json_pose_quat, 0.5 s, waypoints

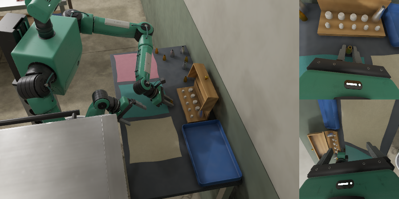R 528 -196 993, 68 24 -69, -60 -36 -71, 110. L 676 10 879, 73 17 -66, 20 -98 -2, 22. Base. Camera 750 -1061 2126, -12 65 -75, 99 17 0
{"right": {"position": [0.528, -0.196, 0.993], "rotation": [0.304, -0.786, 0.478, -0.248], "gripper": 0.110}, "left": {"position": [0.676, 0.010, 0.879], "rotation": [0.051, -0.908, -0.090, -0.407], "gripper": 0.022}, "base": [0.000, 0.000, 0.000]}

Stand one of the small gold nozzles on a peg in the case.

{"left": {"position": [0.676, 0.010, 0.890], "rotation": [0.050, -0.908, -0.086, -0.407], "gripper": 0.016}}
